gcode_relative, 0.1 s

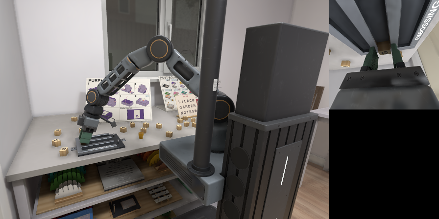R 353 475 782, 0 35 -94, -100 -1 0, 35. Base. Camera -454 525 1119, 85 -47 -26, -48 -88 3

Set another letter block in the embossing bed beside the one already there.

G91 G1 X0.0 Y0.1 Z5.9
